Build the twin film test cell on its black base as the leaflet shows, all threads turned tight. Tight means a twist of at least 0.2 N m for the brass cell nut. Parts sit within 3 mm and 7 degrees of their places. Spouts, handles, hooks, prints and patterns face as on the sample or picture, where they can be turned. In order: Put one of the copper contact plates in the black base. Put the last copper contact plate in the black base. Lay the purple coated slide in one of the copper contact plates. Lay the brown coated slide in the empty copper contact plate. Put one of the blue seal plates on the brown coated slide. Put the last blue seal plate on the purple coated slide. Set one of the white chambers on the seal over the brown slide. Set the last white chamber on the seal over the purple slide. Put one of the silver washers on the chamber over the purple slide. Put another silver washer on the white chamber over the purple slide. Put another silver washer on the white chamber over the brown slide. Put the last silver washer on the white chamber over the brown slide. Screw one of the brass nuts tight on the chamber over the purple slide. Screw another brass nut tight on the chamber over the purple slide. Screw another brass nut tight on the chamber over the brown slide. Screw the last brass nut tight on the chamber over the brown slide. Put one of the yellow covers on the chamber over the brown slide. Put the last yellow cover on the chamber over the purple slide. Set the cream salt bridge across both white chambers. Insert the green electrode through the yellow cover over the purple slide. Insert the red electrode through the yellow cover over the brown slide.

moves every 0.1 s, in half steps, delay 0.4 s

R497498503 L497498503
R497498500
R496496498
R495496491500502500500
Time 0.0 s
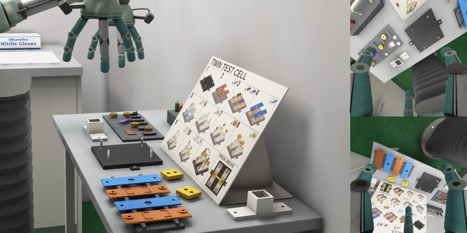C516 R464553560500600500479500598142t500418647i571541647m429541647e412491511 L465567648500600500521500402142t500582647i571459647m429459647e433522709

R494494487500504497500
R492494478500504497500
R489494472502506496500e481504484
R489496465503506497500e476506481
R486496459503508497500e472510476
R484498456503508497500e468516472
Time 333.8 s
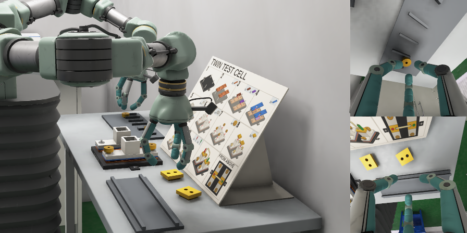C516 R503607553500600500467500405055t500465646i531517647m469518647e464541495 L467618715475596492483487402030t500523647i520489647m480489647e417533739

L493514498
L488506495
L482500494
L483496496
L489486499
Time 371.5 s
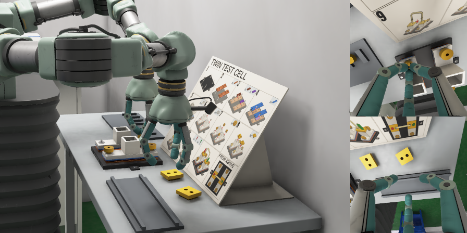C516 R503606553500600501467501405055t500465646i531517647m469518647e464541495 L484616637501600500538500408004t500511647i508495646m491496646e451529694

L498510504500642500500t500499499i508498503m497491503
L498510504500640500500m496491503
L500510503500642500500m496490503
L500510503500638500500
L498510501500602500500i508498504
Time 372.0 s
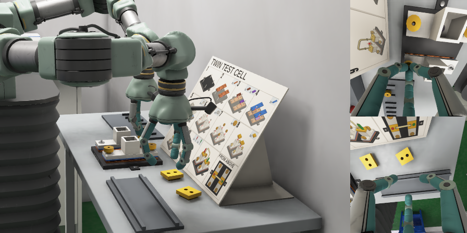C516 R503606553500600501467501405055t500465646i531517647m469518647e464541495 L484616638500600499434499425004t500511647i508495646m491496646e450528693

L498510501500554500500m495492504
Lm494492504
Li509499504m494493504
Lt500498500
L496510501m493494504
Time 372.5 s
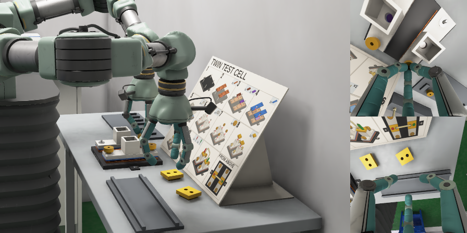C516 R503606553500600501467501405055t500465646i531517647m469518647e464541495 L484616638500600500401500513006t500512646i509494646m492493646e450527692

L496502501
L496492501500498500500
L496490501500462500500t500498499m493495503
L496492501500414500500t500501500i505498502m496500501
L497494503500380500500t500501500i497500498m503505498e502500496
L497496503500366500500i494501497m505506497
L498498501500364500500i493501497
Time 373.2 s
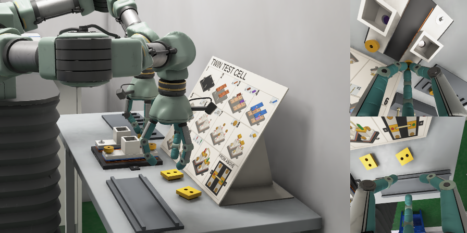C516 R503607553500600501467501405055t500465646i531517647m469518647e464541495 L484615638500600500401500514010t500510647i513495648m489490648e450526693

L497498500500364500500
L498498501500364500500
L497498503500362500500
L497498503500362500500
L496498501500362500500
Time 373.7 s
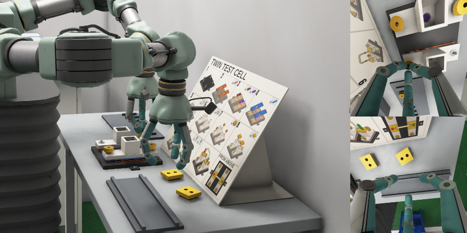C516 R503606553500600501467501405055t500465646i531517647m469518647e464541495 L484615638500600500425500433009t500511647i512494647m489493647e450526693

L496498501500364500500
L496498501500364500500e502502496
L496498501502362499500
L497496500502362499500
L497496500500362500500
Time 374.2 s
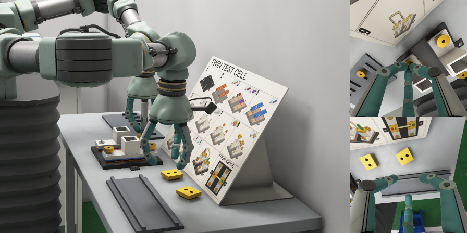C516 R503606553500600501467501405055t500465646i531517647m469518647e464541495 L484615638500600500526500403007t500511647i510494647m490494647e450527693

L498498501500364500500
L497498503500364500500
L497498503502362499500
L497498500500362500500
L497498500500362500500
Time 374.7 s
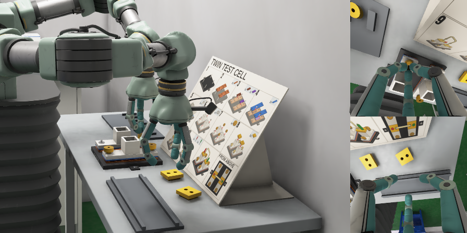C516 R503606553500600501467501405055t500465646i531517647m469518647e464541495 L484614638500600500598500479006t500511647i510494647m490494647e450527693

L497498500500364500500
L497498503500366500500
L497506500500402500500
L496516501500452500500
L496516501500524500500
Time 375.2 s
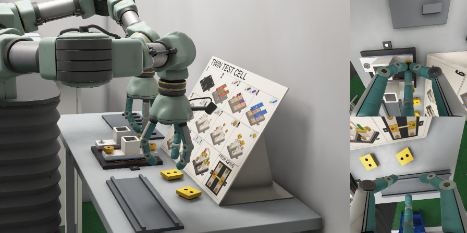C516 R503606553500600501467501405055t500465646i531517647m469518647e464541495 L484615638500600500562500578006t500511647i510494647m490494647e450530695

L497510503500586500500
L497512503500624500500
L497512503500636500500i502500501
L497514503500638500500
L495516504500640500500i504500502m499497502
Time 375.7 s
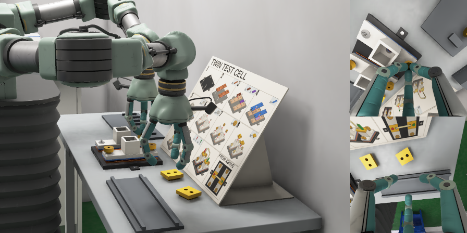C516 R503606553500600501467501405055t500465646i531517647m469518647e464541495 L484616638500600500508500600005t500511647i509495646m491495646e451532695

L495518504502640499500i504501502m499496502
L495520504502640499500i505501503m499494503
L495522504503640500500i506502503
L497522505501640502500
L497522505501640502500m498491504
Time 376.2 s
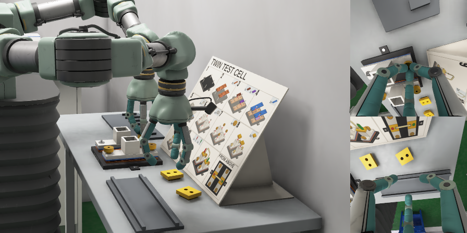C516 R503606553500600501467501405055t500465646i531517647m469518647e464541495 L484616638500600500589500545004t500511647i507493645m491498645e451530694

L497522505501640502500t500499500i508503504
L497522505501638502500i509503504m497490504
L497522505501636502500i510504504m497488504
L497522505501602502500i511504504m496488504
L497522505500556500500i512504505m496488505
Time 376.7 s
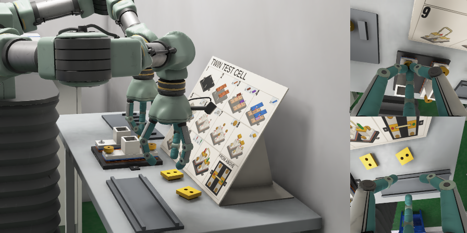C516 R503606553500600501467501405055t500465646i531517647m469518647e464541495 L484616637501600500580499441003t500511646i506493645m492499645e451529693

Li512503505m496487505
L497522505501508502500i513503505m496487505
Li514503505m495486505
Li514502505m495485505
Li514501505m493487505
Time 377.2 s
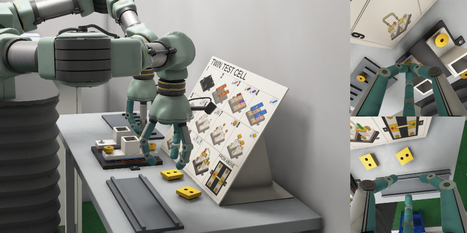C516 R503606553500600501467501405055t500465646i531517647m469518647e464541495 L484616637501600500507500400003t500511647i506495645m492498645e450528693

Li514500505m493487505
Li514499505m492487505
Li514497506m491488506
L497510505
L497494505498498501500i513495506m490489506
L497488505498462501500m489490506
L497492505500416500500i510495504
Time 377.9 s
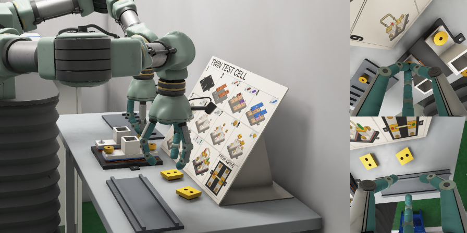C516 R503606553500600501467501405055t500465646i531517647m469518647e464541495 L484616637501600500504500400004t500511647i509498646m493493646e451527692

L494494502500382500500i494499498m501506498e500498497
L494496500500368500500i489500496m506510496
L494496500500364500500m506510496
L497498500500364500500i494501497m504506497
L498498501502364499500
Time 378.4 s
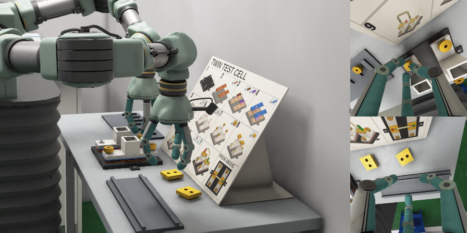C516 R503607553500600500467500405055t500465646i531517647m469518647e464541495 L484615638500600500536500407022t500511647i522494651m484483652e450527693

L498498501500364500500
L497498503500364500500
L496498501500364500500
L496498501500364500500
L497498500500364500500
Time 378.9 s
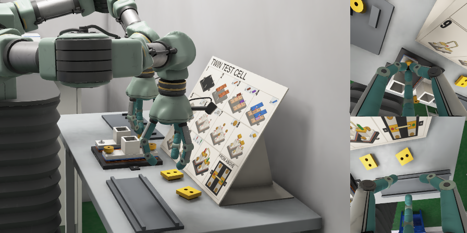C516 R503606553500600501467501405055t500465646i531517647m469518647e464541495 L484615638500600500599500488007t500511647i510494647m490494647e450527693

L498498501500364500500
L497498500500364500500
L496498501500364500500
L496498501500368500500e503506497
L498498501500396500500
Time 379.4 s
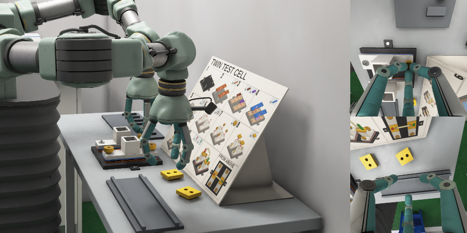C516 R503606553500600501467501405055t500465646i531517647m469518647e464541495 L484615638500600500556500583007t500511647i510494647m490494647e450529694

L498498501500432500500
L497498500500458500500
L497498500500468500500
L497498503500472500500
L497498503500472500500e503516503
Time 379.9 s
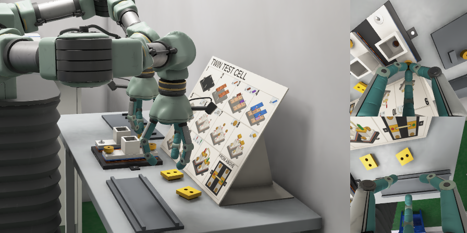C516 R503606553500600501467501405055t500465646i531517647m469518647e464541495 L484615638500600500463500593007t500511647i510494647m490494647e450530695

L497498500500474500500e504550517
L496498498500474500500e507614530
L497498503500472500500e505630530
L498504504500474500500e503606516
L498514504
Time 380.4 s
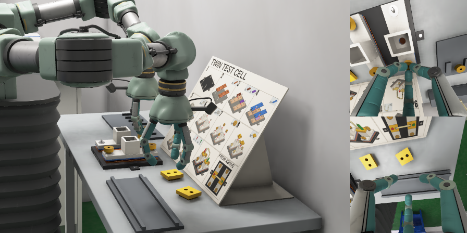C516 R503607553500600501467501405055t500465646i531517647m469518647e464541495 L484615638499600500440499580007t500511647i510494647m490494647e451531695

L497516500502520499500e502528496
L496512501502572499500e502504496
Re504498505 L496512501500612500500i500499501e502488496
L496510501500632500500
L497510503500636500500m500497502
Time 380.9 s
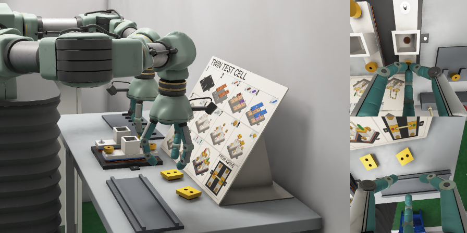C516 R503606553500600500467500405055t500465646i531517647m469518647e464541495 L484616638499600500428500569006t500511647i510495646m490495646e451553700

L497510503501638502500i503500502
L496510501501638502500i504501502m499496502
L494514502501638502500i505502502m499494502
L495516504500638500500m499493503
L495518504500638500500i507503503m498493503
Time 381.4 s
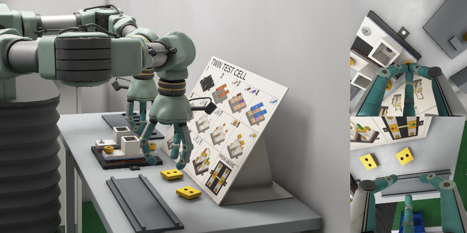C516 R503606553500600500467501405055t500465646i531517647m469518647e464541495 L484616638501600500508500600004t500511647i507493645m491497645e451549700

L495520504501638502500i507503503
L494522505501638502500i508503503m498491503
L497524505501638502500m497490504
L495524507501638502500i510503504
L495524507501638502500m497489504
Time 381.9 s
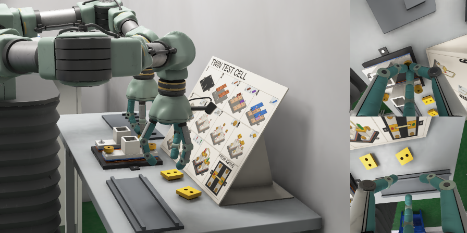C516 R503606553500600501467501405055t500465646i531517647m469518647e464541495 L484616637501600500592499539003t500511647i506493645m492498645e451542699

L497524505500638500500i511504504m496488504
L497524505501636502500i512505505m495488505
L497524505501638502500i512503505m495487505
L497524505501612502500i513504505
L498524504500568500500i514505505m495487505
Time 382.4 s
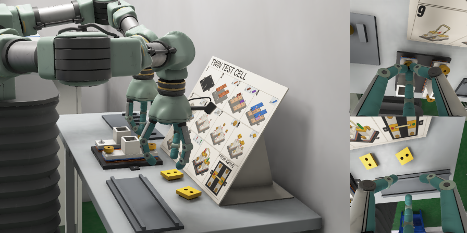C516 R503606553500600501467501405055t500465646i531517647m469518647e464541495 L484616637501600500577499436003t500511647i506494645m492497645e451537697

Li515505504m494487504
L498526504500510500500i514503505m494487505
Li514502505m493488505
Li515501505
L497526505500502503500t500499499i514499505m492489505
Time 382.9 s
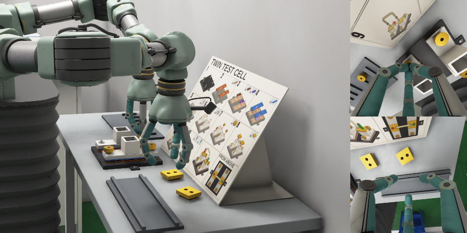C516 R503606553500600501468501405055t500465646i531517647m469518647e464541495 L484616637501600500506500400003t500511647i507496646m492495646e451534696

Li514498505
Lm490491506
Li514496506
L497518505i514495506m489492506
L497504505
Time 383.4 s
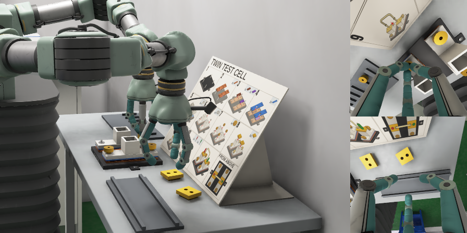C516 R503606553500600501467501405055t500465646i531517647m469518647e464541495 L484616637501600500504500400005t500512647i510499645m493492645e451534696

L497496505t500509499i523489505m479487505
L497494505t500514499i527485504m474485504
L495494504t500512500i513489500m480490501
L496492501i496497497m499503497
Lt500501501i489501497m507508497
L496496498500498500500i490502498m509508498
L497498500m505504499
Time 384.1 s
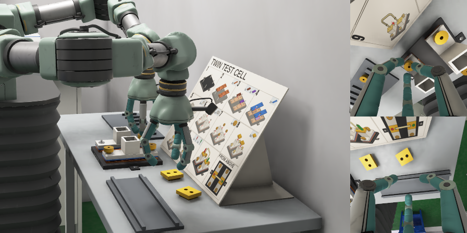C516 R503607553500600500467500405055t500465646i531517647m469518647e464541495 L484616638500600500504500400041t500521646i531488650m474481650e451533696

Li497501499m503502499
L497502503500498500500
L497510503
L496516501
L497518500
